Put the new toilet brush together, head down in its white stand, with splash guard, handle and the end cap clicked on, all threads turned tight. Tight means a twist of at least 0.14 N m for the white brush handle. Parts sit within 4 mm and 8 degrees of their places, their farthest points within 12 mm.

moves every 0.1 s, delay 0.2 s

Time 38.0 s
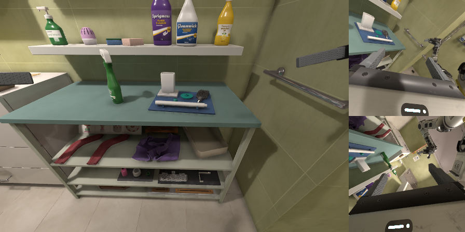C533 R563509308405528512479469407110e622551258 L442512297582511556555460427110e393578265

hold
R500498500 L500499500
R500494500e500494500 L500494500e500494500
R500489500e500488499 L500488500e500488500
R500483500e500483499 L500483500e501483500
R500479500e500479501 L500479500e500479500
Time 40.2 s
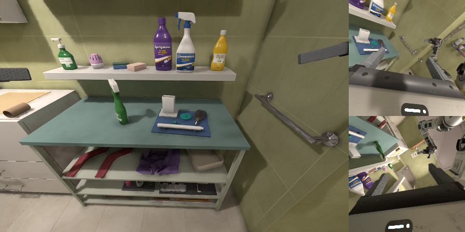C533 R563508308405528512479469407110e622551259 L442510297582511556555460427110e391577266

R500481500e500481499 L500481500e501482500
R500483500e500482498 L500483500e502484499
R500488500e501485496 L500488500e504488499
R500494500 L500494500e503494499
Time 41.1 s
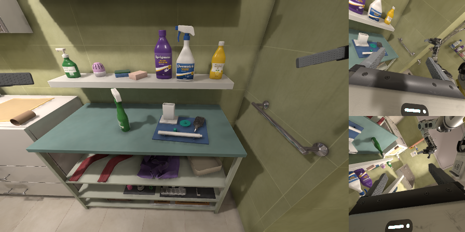C533 R563509308405528512479469407110e622551258 L442512297582511556555460427110e393578265

B508500506
B520500514
B533501523
R499501504 B545501532
B554502539
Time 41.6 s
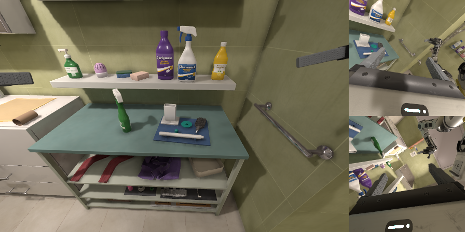C533 R563509308405528512479469407110e622551259 L442512297582511556555460427110e393578266

L499500501 B560502543
B563503545
B563503546
B560503544
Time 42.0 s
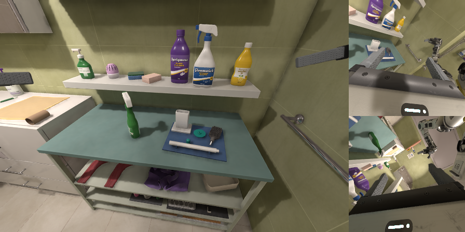C533 R563509308405528512479469407110e622551258 L442512297582511556555460427110e393578265

B554502540
B546501533
B535501526
B523501517
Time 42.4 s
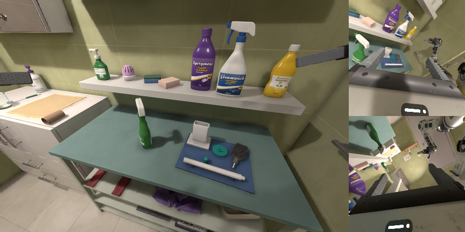C533 R563509308405528512479468407110e622551258 L442512297582511556555460427110e393578265

R501499497 L501500498 B510500507
R501499497
L501499498
hold
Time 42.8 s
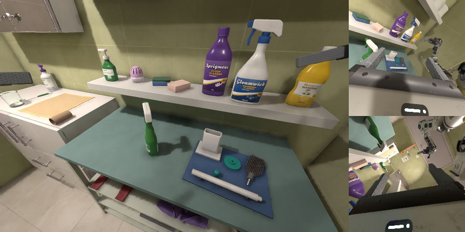C533 R563509308405528512479468407110e622551257 L442512297582511556555459427110e393578265

hold
hold
hold
hold
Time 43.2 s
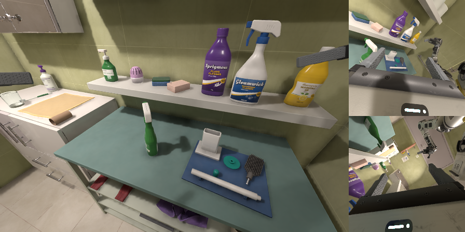C533 R563509308405528512479469407110e622551258 L442512297582511556555460427110e393578265

R497510506497504496500
R494521512494508493500
R492527515492510491500
R491530517491512490500
R491531517491513489500
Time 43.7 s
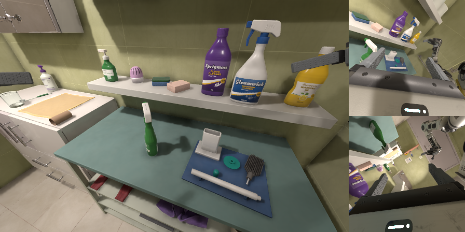C533 R562514310407534516472466410110e623551257 L442512297582511556555460427110e393578265

R492531517492513489500
R492530518493514490500
R492530518493515490500
R492530517493515491500
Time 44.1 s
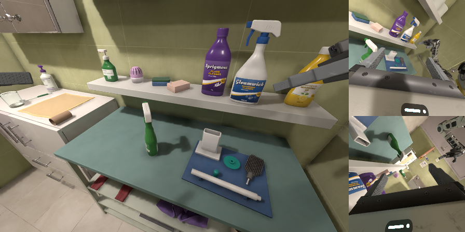C533 R558527318418550526451461422110e624549256 L442512297582511556555460427110e393578265

R492530517493515491500
R492530517494515491500
R492530517494515491500
R492530516495516492500
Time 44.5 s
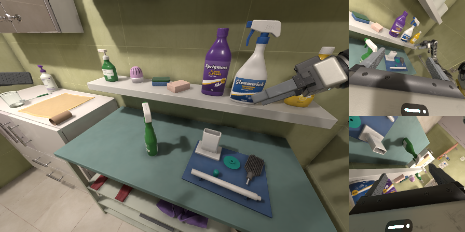C533 R554540325433564537430462439110e623549258 L442512297582511556555460427110e393578265

R492529517495516492500
R493529517496517492500
R493529517496517492500
R493529516497517492500
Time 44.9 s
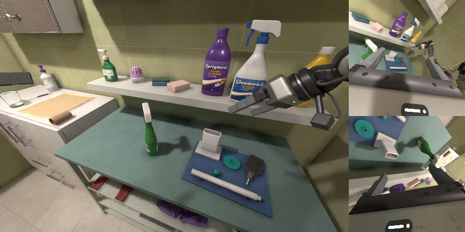C533 R551553332451575545414468461110e619550264 L442512297582511556555460427110e393578265

R493529516498517492500
R493528516498517493500
R493528516499517493500
R493529516499518493500
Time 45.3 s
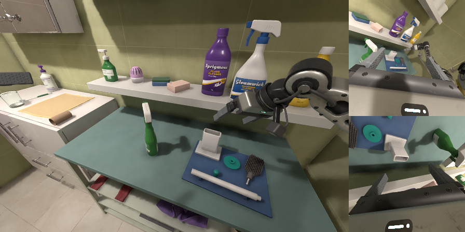C533 R548566339473582551404478485110e613553272 L442512297582511556555460427110e393578265

R493529516500518493500
R493528516501517493500
R493527515501517493500
R494525514501516493500
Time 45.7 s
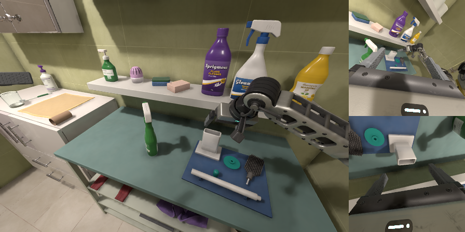C533 R545578346496584553401488511110e604557280 L442512297582511556555460427110e393578265

R494523513502514494500
R495519511502512495500e481502511
R496516508502510496500e485494511
R498508505
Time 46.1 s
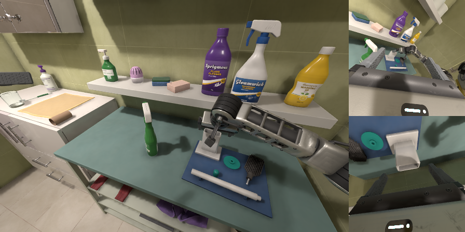C533 R542589353517583554406497534110e593561287 L442512297582511556555460427110e393578265

R499503502501502499500
hold
hold
hold
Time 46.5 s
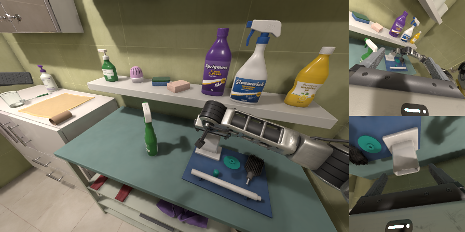C533 R541593355525581553410500543110e589559290 L442512297582511556555460427110e393578265

hold
hold
R503508505499499500500
R506516510
R507520511
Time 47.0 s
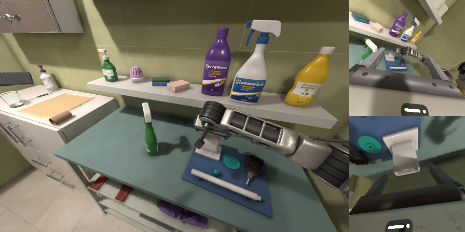C533 R541593355525581553410500543110e589560290 L442512297582511556555460427110e393578265

R505518510
R504515508
R504511507
R502506504
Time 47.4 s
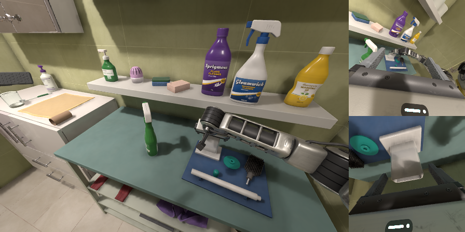C533 R543601360525581553409500542110e589562289 L442512297582511556555460427110e393578265

hold
hold
R500500500
R500500500500500500461
hold
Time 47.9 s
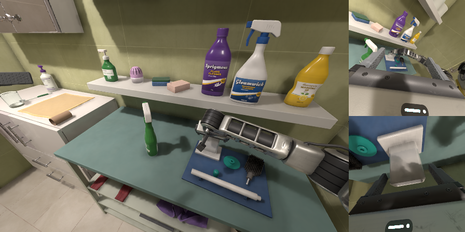C533 R544604361525581553409500542110e588563289 L442512297582511556555460427110e393578265

hold
hold
hold
R500500500500500500492
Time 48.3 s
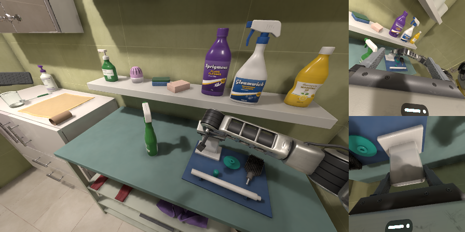C533 R544604361525581553409500542079e588563289 L442512297582511556555460427110e393578265

R500499500
R499495499500501500500
R497490498500502500500
R493490496500504500500
R490494492500506500500e492495506
R489497490500507500500e492491507
R489498490500507500500e492491507
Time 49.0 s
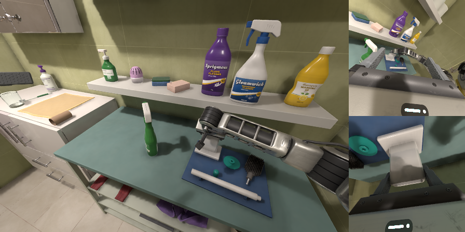C533 R543601360527581552411501545079e587562290 L442512297582511556555460427110e393578265

R489501491500507500500e490493507
R490503492500507500500e490495506
R494505495e495496503
R498507497e499498501
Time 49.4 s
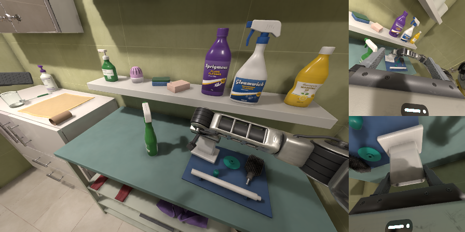C533 R538601356532581549416501554079e583559293 L442512297582511556555460427110e393578265

R500505499e501499500
Re501499500
hold
hold
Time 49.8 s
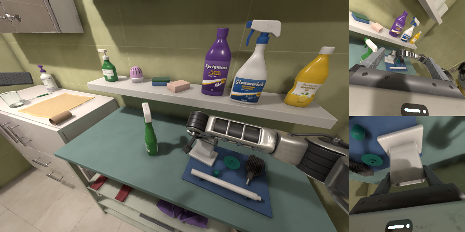C533 R537604355534581548418500557079e581558294 L442512297582511556555460427110e393578265

R500500500500500500529
hold
hold
hold
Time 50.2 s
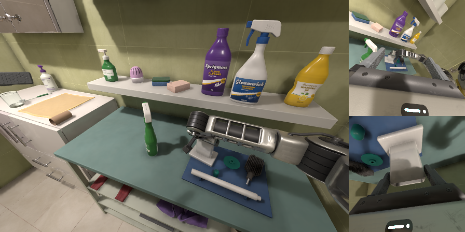C533 R537604355534581548418500557103e582558294 L442512297582511556555460427110e393578265

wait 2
R495488491e502488503
R492479481499499501500e504481504
R499487469496497502500
R509504460493494504500
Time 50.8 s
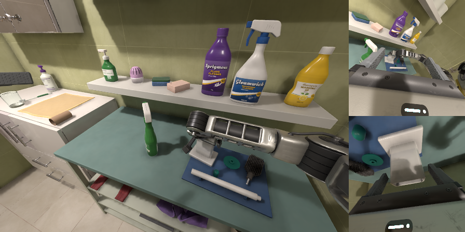C533 R536602353533581548418500557108e582556294 L442512297582511556555460427110e393578265

R521515459491495504500
R530518464490498504500
R537520471491502503500
R542519477492505503500
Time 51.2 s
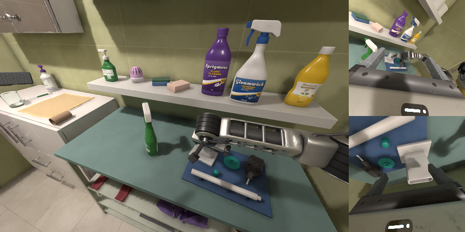C533 R539601338527586543414501552108e592555290 L442512297582511556555460427110e393578265

R544518483493507504500
R545517487494507505500
R542515489496507504500
R538512491498507504500
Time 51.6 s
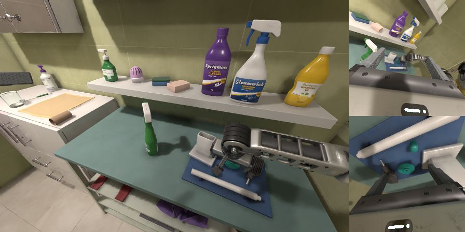C533 R556609328524592531417503556108e607556278 L442512297582511556555460427110e393578265

R532510492498507503500
R527508493499506502500
R516505496
hold
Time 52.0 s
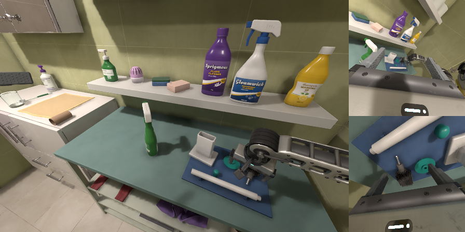C533 R573614324521595524424501564108e617555266 L442512297582511556555460427110e393578265

hold
hold
hold
R500499501500500500460
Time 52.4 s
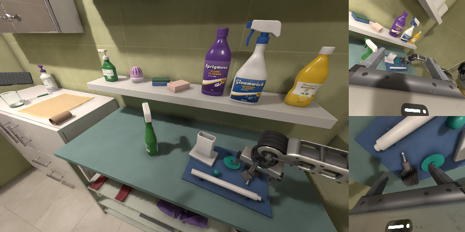C533 R577616323521595524425500566108e619554262 L442512297582511556555460427110e393578265

R500500501500500500460
R500500500500500500460
R500500499500500500474
hold
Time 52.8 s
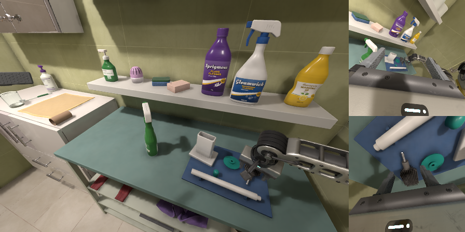C533 R577616323521595524425500566059e619554263 L442512297582511556555460427110e393578265

R500500500
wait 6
R502509502
R504517504499500500500
R504520504
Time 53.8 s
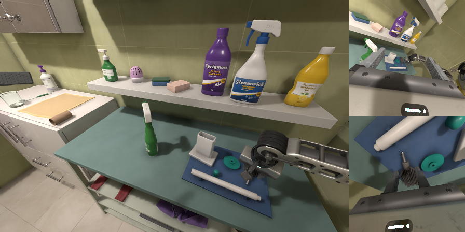C533 R577616323521595524425500566042e619554263 L442512297582511556555460427110e393578265

R503518504
R503515503
R503511502
R501506501
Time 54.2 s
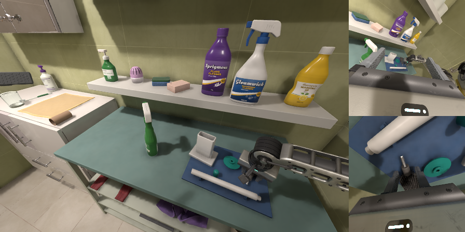C533 R578624325521595523425501566042e618557263 L442512297582511556555460427110e393578265

hold
R500500500
hold
hold
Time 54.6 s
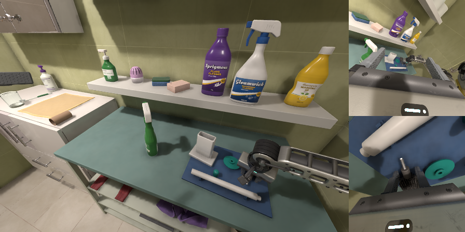C533 R579626325521595523425501566042e617558263 L442512297582511556555460427110e393578265

hold
R497489498
R495479495
R495476494
R496480495
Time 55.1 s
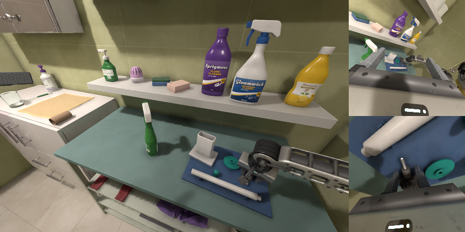C533 R578625325521595523425501566042e618558263 L442512297582511556555460427110e393578265

R498488498
hold
R500499500
hold
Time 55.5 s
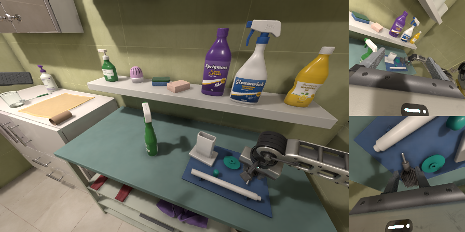C533 R577616323521595523425501566042e619555263 L442512297582511556555460427110e393578265

R500500500
hold
hold
R501512501500498500500
R502524502500497500500
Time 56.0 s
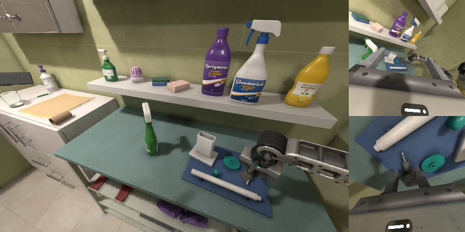C533 R577616323521595523425501566042e619555263 L442512297582511556555460427110e393578265

R502526502500497500500
R502519502
R501510501
hold
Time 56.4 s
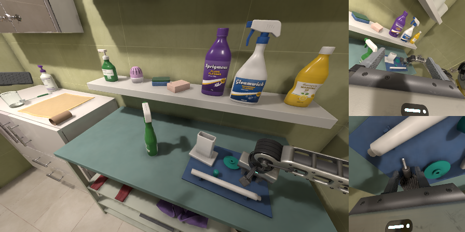C533 R577625323520595523423501564042e618558262 L442512297582511556555460427110e393578265

hold
hold
R500500500
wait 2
R500500500500499500460
R500500500500499500460
R500500500500500500469
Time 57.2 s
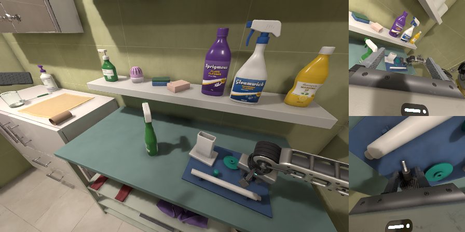C533 R578626324520595524423501564042e618559262 L442512297582511556555460427110e393578265

hold
hold
hold
R503496501499495497500
R506492503498489493500
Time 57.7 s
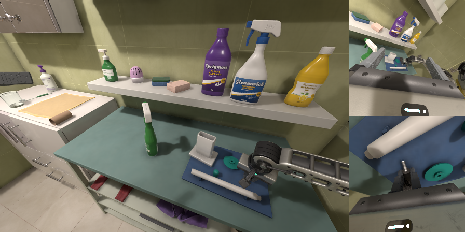C533 R578626324520595524423501563018e618559262 L442512297582511556555460427110e393578265

R508489505497486491500
R508488505496485490500
R508488505496485489500
R507487505496485489500
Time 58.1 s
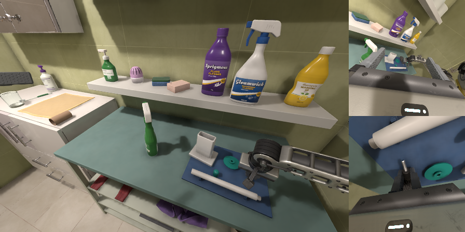C533 R580624325525594524415509552018e618557263 L442512297582511556555460427110e393578265

R506487505495485489500
R506488505495484489500e498490508
R506488506495484489500
R505487506495485489500
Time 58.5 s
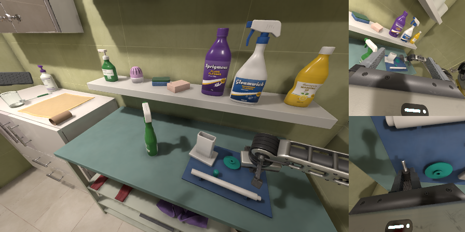C533 R583618327534591524408526531018e617555266 L442512297582511556555460427110e393578265

R504487506495485489500
R503487506495485489500
R502487506495485489500
R501486507495485489500
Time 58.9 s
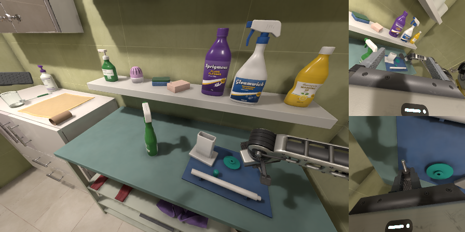C533 R585613329542587526410542507018e616551269 L442512297582511556555460427110e393578265

R501486507494485489500
R501486507494486489500
R500485508494486489500
R499485508494485489500
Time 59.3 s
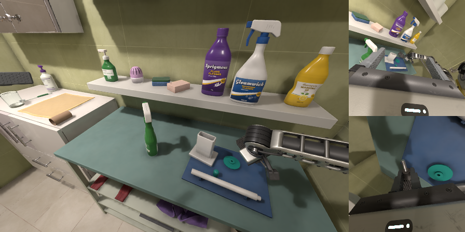C533 R586607332550582530419556483018e614549272 L442512297582511556555460427110e393578265

R498484508495485489500
R497484508495486488500
R496483509494486488500
R496483510494486488500
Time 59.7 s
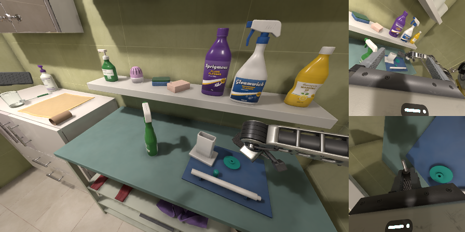C533 R585601336556576534435565461018e612546275 L442512297582511556555460427110e393578265

R496483509494486488500
R494483509494486488500
R493482510494486488500
R492482510494487488500
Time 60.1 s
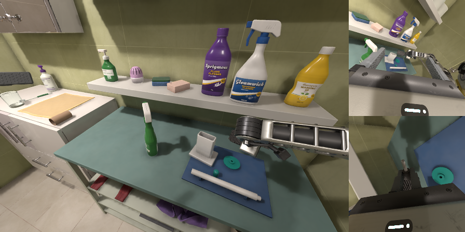C533 R584593340561569540457571444018e610542279 L442512297582511556555460427110e393578265

R491482510495487487500e490480510 Le500499500
R490482510495487487500e489476510
R489481510494487487500e487478510
R488481510494487487500e488477508
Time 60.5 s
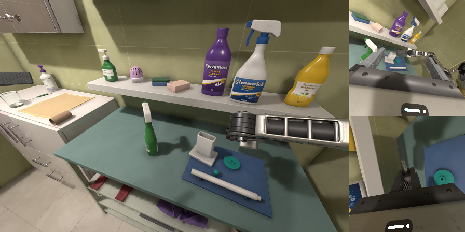C533 R580586344564561547484571431018e606536282 L442512297582511556555460427110e393578265

R486481511494487487500e485477509
R485482510494488487500e486483508
R484482510494488487500
R483482509495488486500
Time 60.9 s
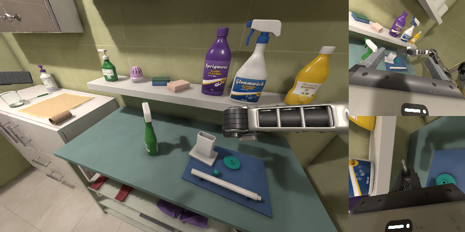C533 R575577348565553555511565425018e600526286 L442512297582511556555460427110e392578265

R481482509495488486500
R480483509494488486500
R478485508494488486500
R477486507494488486500
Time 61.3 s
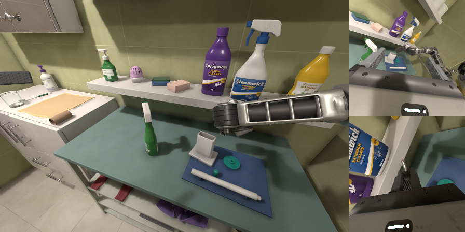C533 R568570352564544562537553424018e594521290 L442512297582511556555460427110e392578265

R475487506494489485500
R473489505493489485500
R471492503493489486500
R471494501493489486500
